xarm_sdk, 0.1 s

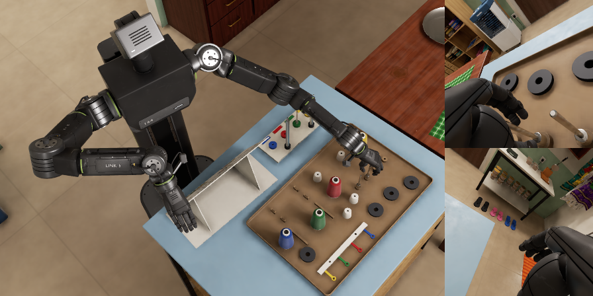R 535 -117 438, 0 0 -100, 100 0 0, 81, tips 13 -10 103, 18 89 104, 3 90 105, -11 90 102, -24 88 86. L 575 579 67, 0 0 -100, -71 -71 1, 26, tips 13 -20 104, 20 -58 105, 5 -59 106, -9 -34 56, -18 -33 50. Base. Camera 1193 -208 1763, -50 19 -84, 49 86 -11
right.set_servo_cartesian([534.5, -117.2, 438.4, -179.9, 0.1, 89.9])
right.set_gripper_position(850)
right.move_thumb(12.5, -10.4, 103.3)
right.move_index(17.8, 89.0, 104.3)
right.move_middle(3.3, 89.6, 105.3)
right.move_ring(-10.5, 89.9, 102.2)
right.move_little(-23.7, 87.8, 85.8)
left.set_servo_cartesian([575.0, 578.8, 67.1, 179.7, -0.1, -45.1])
left.set_gripper_position(273)
left.move_thumb(12.8, -19.9, 104.0)
left.move_index(19.6, -58.1, 105.2)
left.move_middle(5.4, -58.5, 105.6)
left.move_ring(-8.5, -33.9, 55.6)
left.move_little(-18.1, -32.7, 50.0)
base.move(0.0, 0.0, 0.0)

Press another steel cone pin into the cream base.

right.set_servo_cartesian([534.3, -117.2, 438.4, -180.0, 0.1, 89.9])
left.set_servo_cartesian([574.9, 578.5, 36.3, 179.8, 0.0, -45.1])
left.set_gripper_position(268)
left.move_thumb(12.7, -19.9, 104.0)
left.move_middle(5.5, -57.8, 105.9)
left.move_little(-17.9, -32.7, 50.0)
